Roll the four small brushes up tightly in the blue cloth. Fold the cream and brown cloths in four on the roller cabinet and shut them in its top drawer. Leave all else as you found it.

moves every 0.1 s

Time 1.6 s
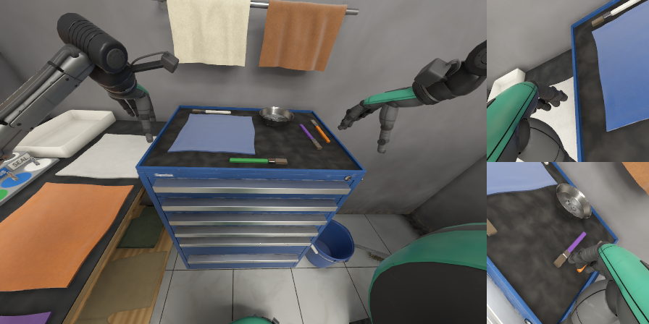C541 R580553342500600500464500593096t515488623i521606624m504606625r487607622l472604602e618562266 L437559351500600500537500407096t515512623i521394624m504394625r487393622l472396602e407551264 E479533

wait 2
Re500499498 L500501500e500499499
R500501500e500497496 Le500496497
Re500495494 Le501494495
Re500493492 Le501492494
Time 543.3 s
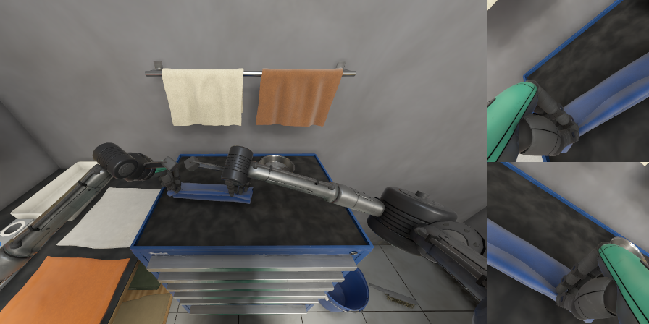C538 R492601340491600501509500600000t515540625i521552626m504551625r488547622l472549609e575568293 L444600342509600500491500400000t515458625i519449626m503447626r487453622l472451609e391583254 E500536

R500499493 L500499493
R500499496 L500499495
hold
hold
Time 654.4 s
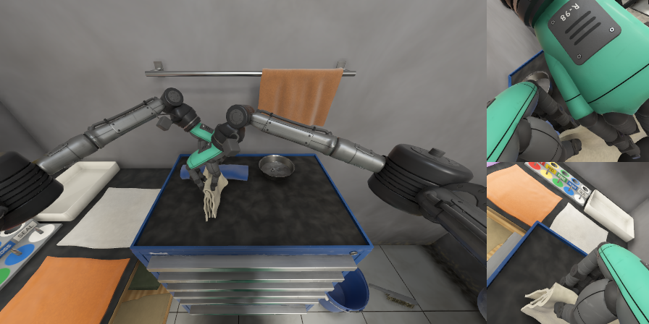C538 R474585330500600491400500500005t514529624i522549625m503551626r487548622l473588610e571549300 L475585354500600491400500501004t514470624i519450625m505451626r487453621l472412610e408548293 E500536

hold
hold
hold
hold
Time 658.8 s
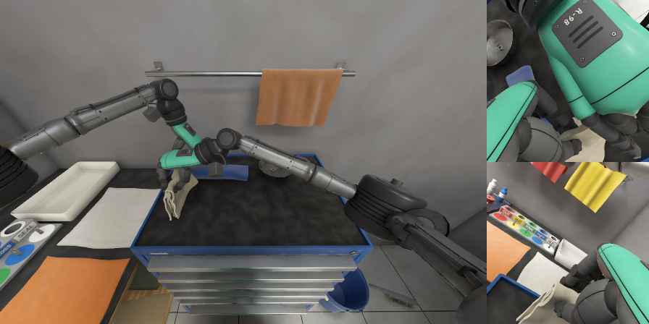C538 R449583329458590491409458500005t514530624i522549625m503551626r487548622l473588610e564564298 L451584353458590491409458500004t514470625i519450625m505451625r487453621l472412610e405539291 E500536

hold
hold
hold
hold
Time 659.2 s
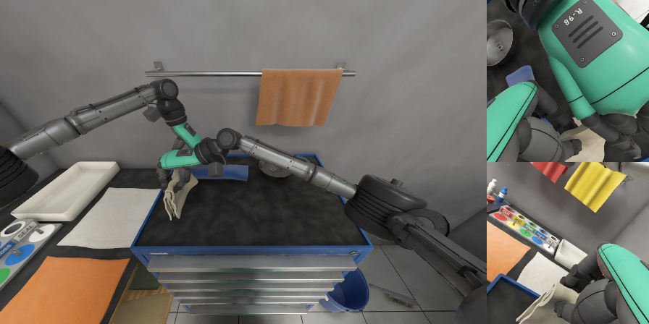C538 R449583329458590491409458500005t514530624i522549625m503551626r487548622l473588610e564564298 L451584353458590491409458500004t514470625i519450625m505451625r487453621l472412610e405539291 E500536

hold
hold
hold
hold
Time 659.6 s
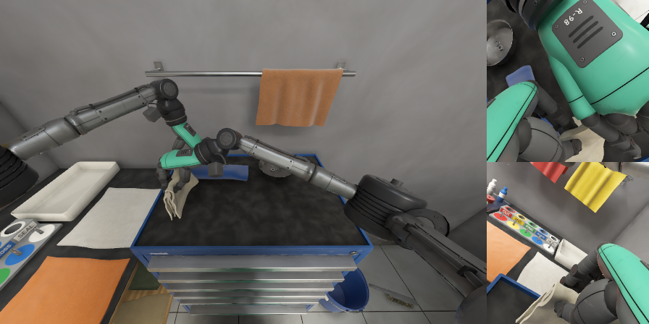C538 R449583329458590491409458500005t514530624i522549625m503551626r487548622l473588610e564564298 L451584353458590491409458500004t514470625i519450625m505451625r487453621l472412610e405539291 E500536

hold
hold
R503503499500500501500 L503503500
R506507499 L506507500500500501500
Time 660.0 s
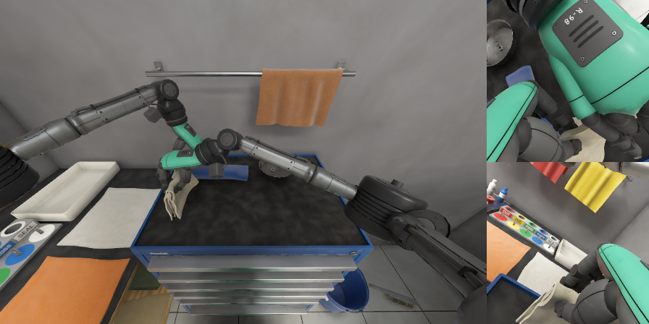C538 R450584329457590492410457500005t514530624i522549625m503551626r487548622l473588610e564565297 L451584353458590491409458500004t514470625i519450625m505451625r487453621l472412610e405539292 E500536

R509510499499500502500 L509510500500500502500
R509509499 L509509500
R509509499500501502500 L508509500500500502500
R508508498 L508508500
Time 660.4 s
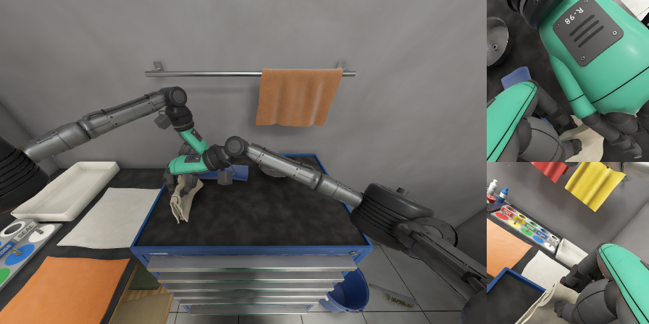C538 R453588329455589492411455501005t514530624i522549625m503552626r487548622l473588610e567568295 L454588353455589491411455500004t514470625i519450625m505451625r487453621l472412610e407541293 E500536

R509507499500500501500 L509507500
R510506499 L510506500501500501500
R511505499499500501500 L511505500
R511505499 L511504500
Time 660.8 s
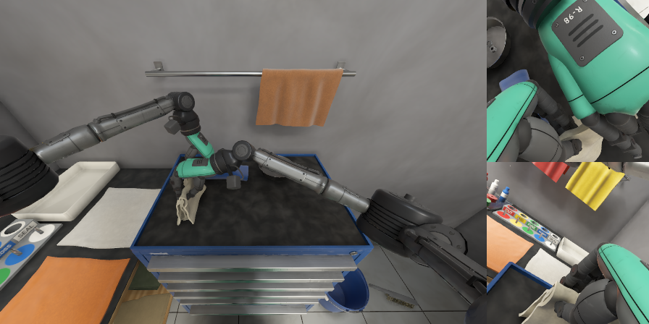C538 R457591328454589491411454501005t514530624i522549625m503552626r487548623l473588610e571570294 L459591353454589492411454500004t514470625i519451625m505451625r487453621l472412610e409542294 E500536

R511505499500500501500 L512504500500500501500
R512505499 L511504500
R512504499 L511504500
R512504500e511500497 L511504500
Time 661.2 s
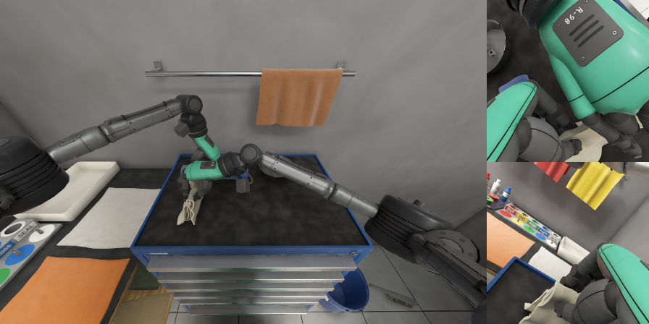C538 R462592328454588492411454500005t514530624i522549625m503552626r487548623l473588610e575572292 L463593353454588491411454500004t514470625i519451625m505451625r487453621l472412610e412543295 E500536

R511505500499500501500 L511505500
R510506499 L511506500
R510506499 L511506500
R510506499 L510506500500500501500
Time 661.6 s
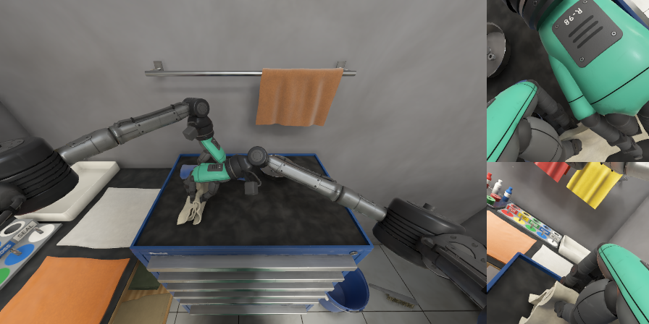C538 R466595328453588491412453501005t514530624i522549625m503552626r487548623l473588610e578573290 L468595353454588492411454500004t514470625i519451625m505451625r487453621l472412610e415544297 E500536

R510507500 L509506500
R510508500 L510507500e507499503
R510507499 L509507500
R510507499 L510507500
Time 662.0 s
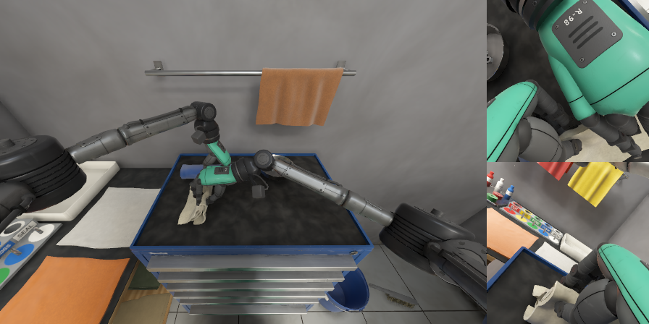C538 R470597328453588491412453501005t514530624i522549625m503552626r487548623l473588610e581574288 L471598353453588491412453500004t514470625i519451625m505451625r487453621l472412610e418544298 E500536

R510507499 L510507500
R509507499 L509507500
R506505499 L506504500
hold
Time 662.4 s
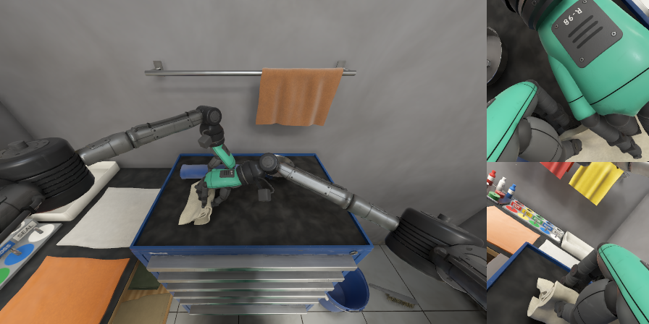C538 R473600328453588491412453501005t514530624i522549625m503552626r487548622l473588610e583575286 L475600352453588491412453500004t514470625i519451625m505451625r487453621l472412610e420545299 E500536

R500500500
hold
hold
R504502500 L504501501
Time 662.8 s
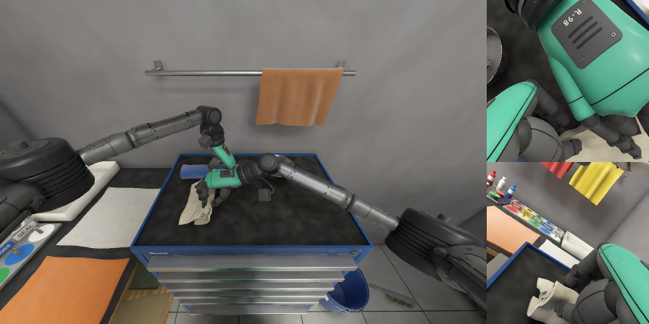C538 R473600328453588491412453501005t514530624i522549625m503552626r487548622l473588610e583575286 L475600352453588491412453500004t514470625i519451625m505451625r487453621l472412610e420545299 E500536

R509504500 L508503501
R512505500 L511505500
R511505500501500500500 L512505500
R511505500 L512505500
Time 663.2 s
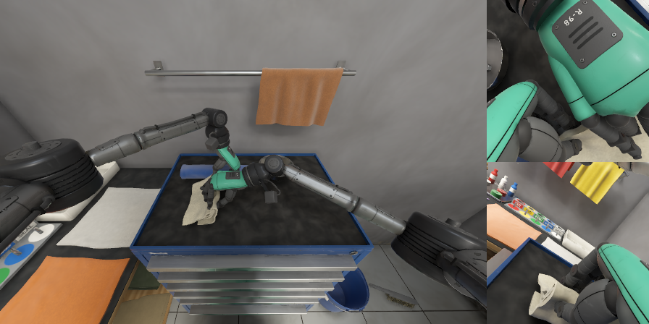C538 R477602328453588492412453500005t514530624i522549625m503552626r487548622l473588610e585576284 L479602353453588491412453500004t514470625i519451625m505451625r487453621l472412610e423546299 E500536

R511505500 L510505500
R511505500 L510505500500500499500
R511505500 L511505500
R511505500 L511505500
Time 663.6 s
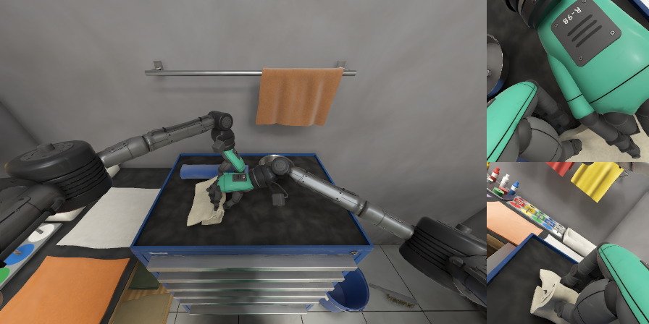C538 R482604329453588492412453500005t514530624i522549625m503552626r487548622l473588610e588577282 L483604353454588491411454500004t514470625i519451625m505451625r487453621l472412610e427547300 E500536

R510505500 L511505500
R510506500e507498496 L510505500
R509506500 L510505500
R509505500 L509505500
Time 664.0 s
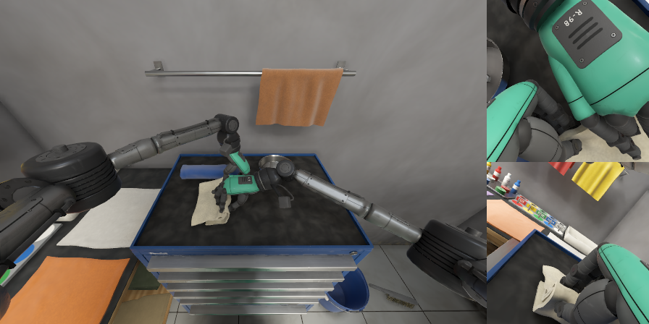C538 R486607329453588492412453500005t514530624i522549625m503552626r487548622l473588610e591577281 L487607353454588491411454500004t514470625i519451625m505451625r487453621l472412610e430548301 E500536

R509505499 L509506499
R510505499 L509505499
R509506499 L509505500
R509506500 L509505500
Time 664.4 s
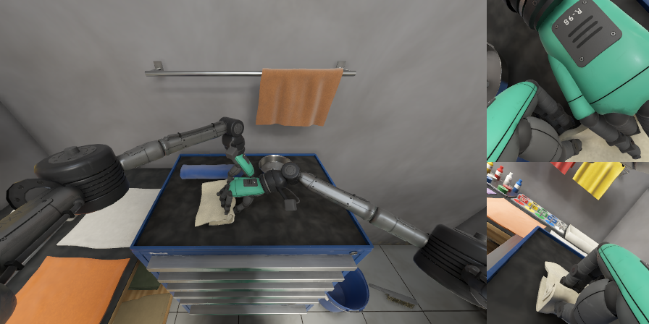C538 R489609328453588492412453500005t514530624i522549625m503552626r487548622l473588610e593577279 L491609353454588491411454500004t514470625i519451625m505451625r487453621l472412610e433549301 E500536

R508505500 L508505500
R507504500 L507504500
R506504500 L507504500
R506504500 L507504500
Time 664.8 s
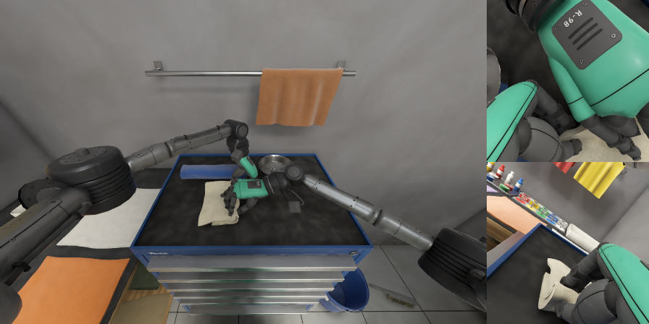C538 R492611329453588492412453500005t514530624i522549625m503552626r487548622l473588610e594578277 L494611353454588491411454500004t514470625i519451625m505451625r487453621l472412610e436550301 E500536

R506504500 L505503500
L503502500
R502501500
hold
hold
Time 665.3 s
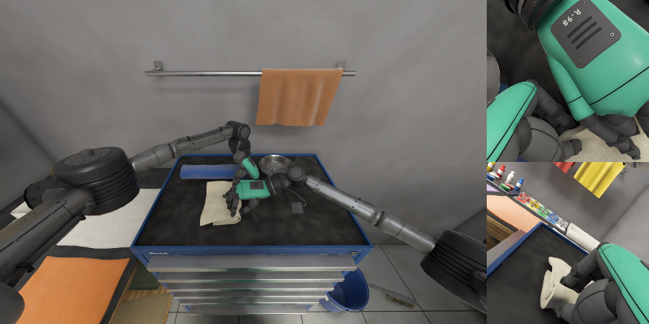C538 R494612329453588492412453500005t514530624i522549625m503552626r487548622l473588610e595578276 L495612353454588491411454500004t514470625i519451625m505451625r487453621l472412610e438551302 E500536

hold
R501498499500501503500 L501497500500501503500
R502496499500501505500 L502495500500501506500
R503494499500500507500 L503494500500500507500
R503494500500500507500 L503494500501500507500
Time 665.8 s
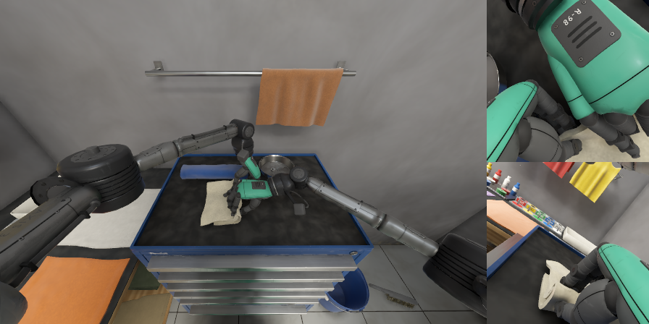C538 R494610329448585492414448500005t514530624i522549625m503552626r487548622l473588610e596580275 L495611353448585492414448501004t514470625i519451625m505452625r487453621l472412610e441549302 E500536

R502494500499500507500 L502494500501500507500
R501495500499500507500 L502494500500500507500
R501494499500500507500 L502494500500500507500
R502495499500500507500 L503494500500500507500
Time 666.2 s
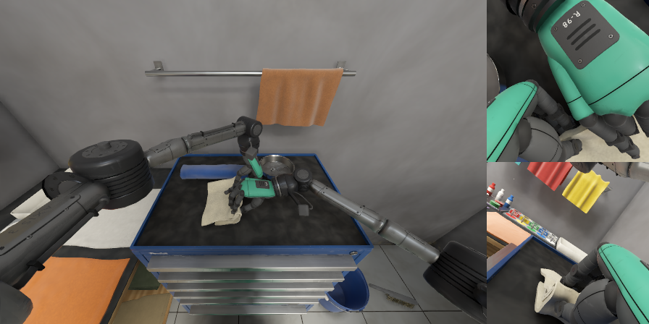C538 R495608329440580492420440501005t514531624i522550625m503552626r487548622l473588610e596582272 L496608353441580492420441501004t514470625i519451625m505452625r487453621l472412610e446547302 E500536

R503495499500500507500 L502495500500500507500
R502496499500500507500 L502496499500500507500
R502496499500500507500 L502496500500500507500
R501497499500500507500 L502497500500500508500
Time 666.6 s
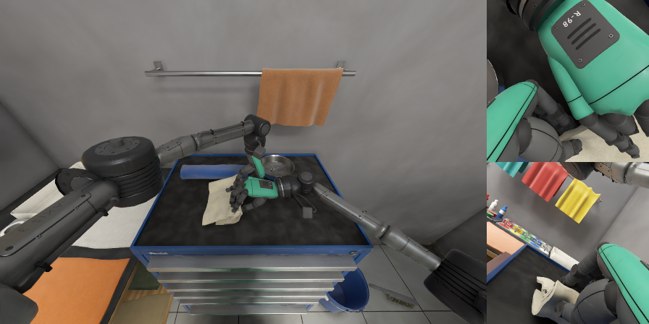C538 R495606328433574492426433500005t514531624i522550625m503552626r487548622l473588610e595585270 L497606353433574492426433501004t514470625i519451625m505452625r487453621l472412610e452546302 E500536

R502498500500500507500 L503497500500500507500
R502498500499500507500 L503497500500500507500
R502498500499500507500 L502497500501500507500
R501497499500500507500e498504496 L502497500501500507500
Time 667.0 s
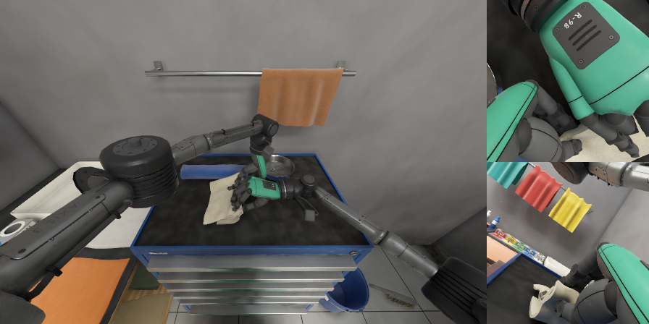C538 R496605329426567492433426501005t514531624i522550626m503552626r487548622l473588610e594587268 L497605353426567492433426500004t514471625i519451625m505452625r487453621l472412610e459545301 E500536

R501497499500500507500 L502497500500500507500
R502498500500500507500 L502497500500501507500
R502499499500500507500 L502498500500501508500
R502498499500500507500 L502498500500500507500
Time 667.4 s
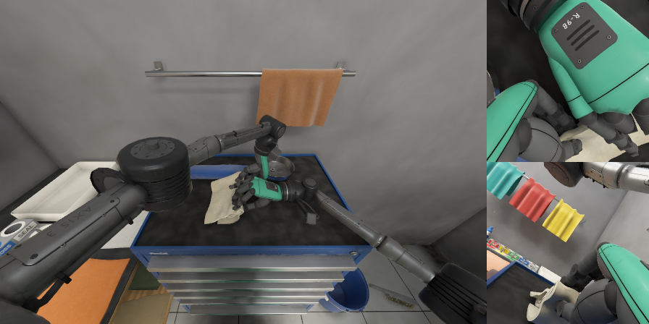C538 R496604329420560492440420500005t514531624i522550626m503552626r487548622l473588610e593590266 L498604353420560492440420501004t515471625i519451625m505452625r487453621l472412610e467545299 E500536

R502498499500500507500 L502498500500500507500
R502498500500500506500 L501497500501500507500
R500498500500500504500
L501498500500500502500
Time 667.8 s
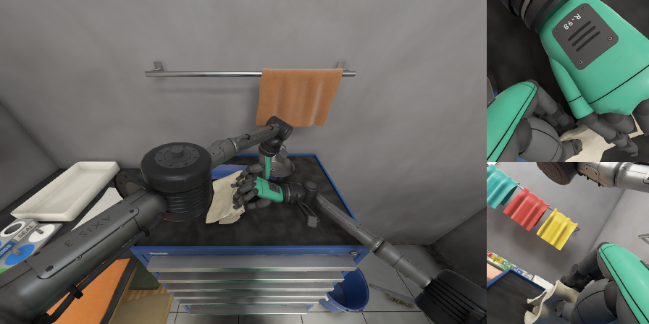C538 R497603329416553492447415500005t514531624i522550626m503552627r487548623l473588610e591592265 L498603353416553492447415500004t515471625i519451625m505452625r487453621l472412610e475546296 E500536

L500499500
R500500499
hold
hold
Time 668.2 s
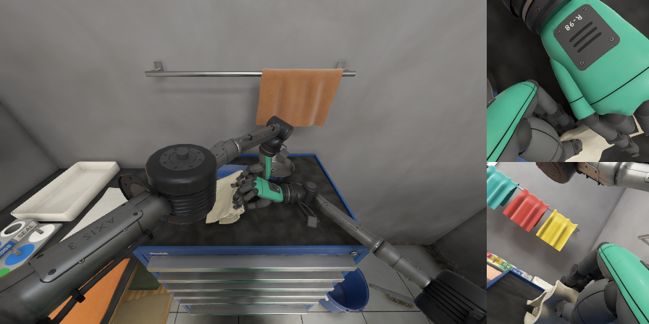C538 R497603329416553492447415500005t514531624i522550626m503552627r487548623l473588610e591592264 L498603353415553492447415500004t515471625i519451625m505452625r487453621l472412610e477546295 E500536

hold
R501502499499500498500 L501502500500500498500
R502505499499500496500 L502504500500500496500
R503506500500500495500 L502506500500500495500
R503506500500500495500 L503505500500500495500
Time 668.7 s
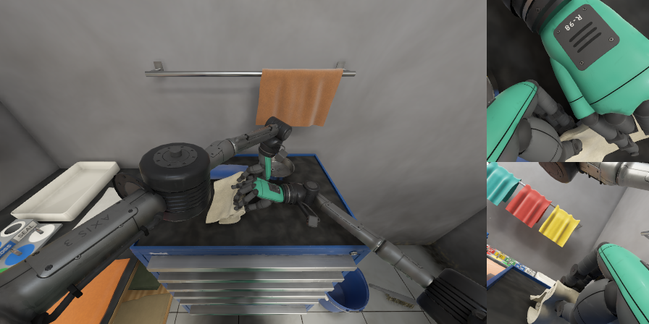C538 R498604329418557492443418501005t514531624i522550626m503552626r487548623l473588610e592591265 L499604353418556492444417500004t515471625i519451625m505452625r487453621l472412610e474546296 E500536

R503506499500500495500 L503505499500500495500
R503506499500500495500 L503505499500500495500
R503505499500499496500 L502506500500500495500
R503505499499499495500 L503506500500500495500
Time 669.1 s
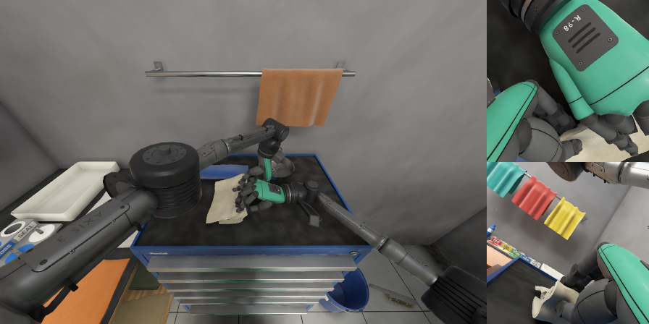C538 R499607328422562492438422500005t514531624i522550626m503552626r487548623l473588610e593589265 L501607353422562492438421500004t515471625i519451625m505452625r487453621l472412610e470547298 E500536

R503506500499500495500 L503506500500500495500
R503505500500500495500 L503505500500500495500
R502504499 L501503500
R501501499 Lm500508496
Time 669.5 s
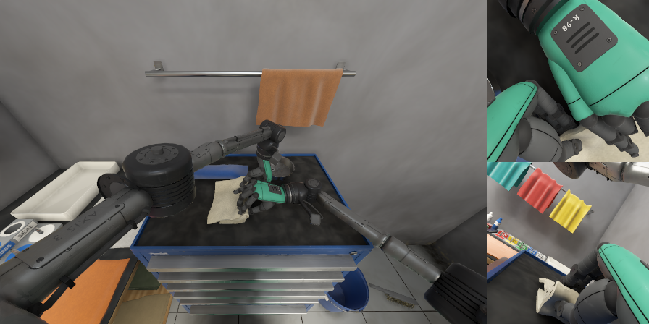C538 R500609328426567491433426500005t514531624i522550626m503552626r487548622l473588610e595588266 L502609353426566492434425500004t515470625i519451625m505452625r487453621l472412610e467548299 E500536

hold
hold
Li500516493
Rt503523492i497487494m502493496r500501500l500501500 L500500500500500499500t503473490i500513494m501505497r500498501
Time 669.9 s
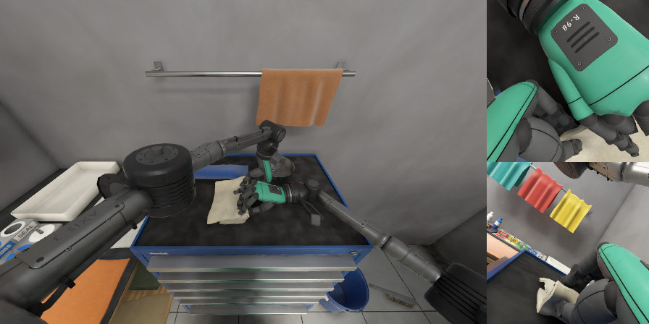C538 R500609328426567491433426500005t514531624i522550626m503552626r487548622l473588610e595588266 L502609353426566492433425500004t515470625i520451625m503452625r487453621l472412610e467548299 E500536

Rt502511497i499501499m501504498r499513502l500495501 Lt502487496i501497501m501493500r499493501l501506501
Rt501496500i500518501m501513499r499517500l501490500 Lt501502499i502483500m500481500r499483501l501511500
Rt502490501i501518501m501516500r499520499l501487500 Lt501509500i503481501m500479500r499480500l501512499
Rt501487501i500518499m501514499r500511499l500492499 Lt501512500i502482499m501482499r500483500l501510499
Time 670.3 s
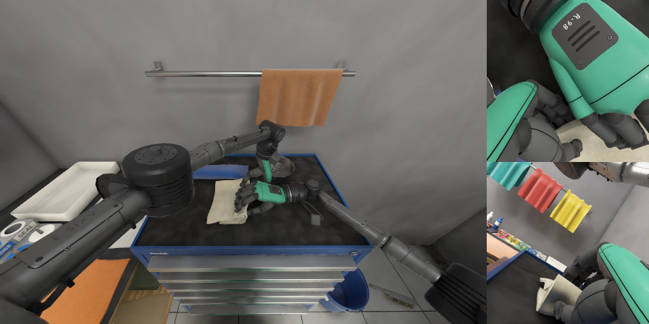C538 R500609328426567491433426500025t515526624i521567627m504566626r486567622l473577610e595588266 L502609353426567492433426500026t515474624i520434626m503433625r487435622l473424610e466548299 E500536

Rm500510500r501505499l500498499 Li501488499m501491500l499500499
Rt500497500i500504499m500505500r501504499l500499499 Lt500503500i501496499m501497500r501494499l500500499
Rm500501500 Ll500499499
Rt500501500i500499500 Lt500499500i500501500
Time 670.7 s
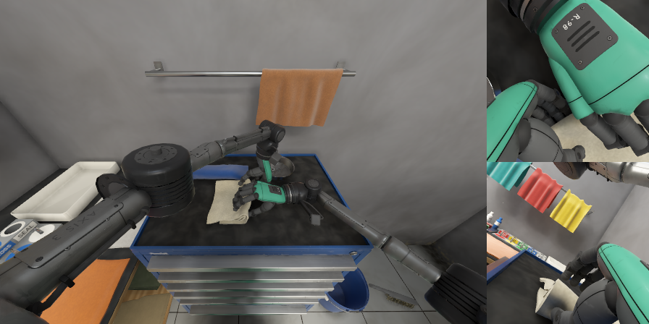C538 R500609328426567491433426500037t515520624i521573625m504572625r487572621l473574609e595588266 L502609353426567492433426500037t515479624i521427625m504427625r488427621l473425609e466548299 E500536

Rt500501500i500499500 Lt500499500
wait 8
R503496500500500499500 L503496500500500499500
R506493500500501498500 L506493500500500498500
R508492500500501497500e511490501 L508492500500500498500
